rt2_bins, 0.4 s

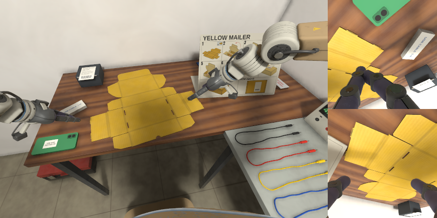R 503 -240 993, 43 34 -84, -58 82 3, 90, tips 0 -56 146, 0 51 147. L 478 272 990, 52 -17 -83, 57 80 19, 0, tips 0 -22 142, 0 -34 158. Base. Camera 95 -15 1407, 63 -12 -76, -19 -98 0

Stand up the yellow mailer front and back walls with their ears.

0 194 166 95 170 139 62 119 128 136 128 128 123 128 174 108 91 97 117 195 255 128 130 128 128 126 128 128 128 128
